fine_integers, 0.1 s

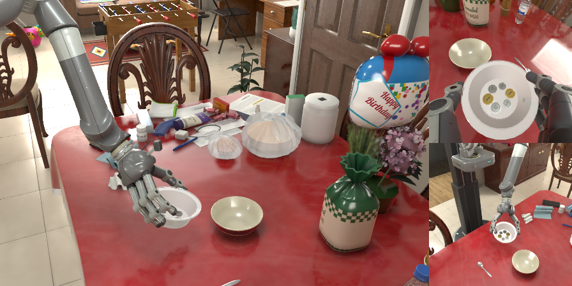R 603 -168 137, 49 -55 -68, -63 -76 15, 143, tips 0 -85 176, 30 61 178, 0 81 178, -30 62 179. Camera 338 -1009 839, 37 78 -51, 91 -42 1
60303,-16757,13721,24325,-7946,9746,14292,0,-8498,17579,3034,6057,17836,0,8124,17808,-3034,6219,17866

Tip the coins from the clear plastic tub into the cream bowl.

64261,-18871,14147,25065,-6791,8445,12838,0,-7942,17795,3034,6019,17838,0,7153,18021,-3034,6057,17896
